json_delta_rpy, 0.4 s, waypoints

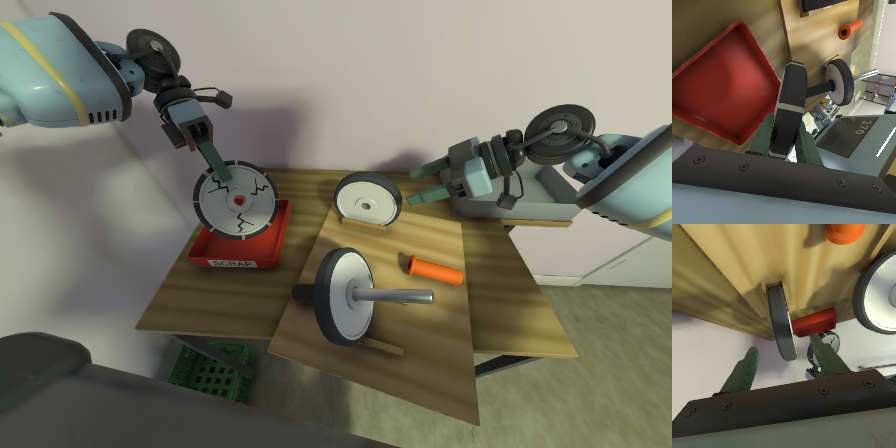R 615 -70 870, 8 78 -62, -100 9 -1, 71. L 543 304 891, -36 -51 -78, -50 -60 62, 28. Base. Head 12 49. Camera 234 16 1160, 65 13 -75, 20 -98 0

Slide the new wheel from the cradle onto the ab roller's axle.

{"right": {"position": {"x": -0.2, "y": -0.1, "z": -0.3}}, "left": {"position": {"x": 1.3, "y": 8.9, "z": -7.2}, "rotation": {"roll": 1.5, "pitch": 2.8, "yaw": 2.0}, "grip": 0.00}, "base": {"forward": 0.0, "left": 0.1, "turn_left": 0.0}, "head": {"pan": -0.1, "tilt": 0.0}}
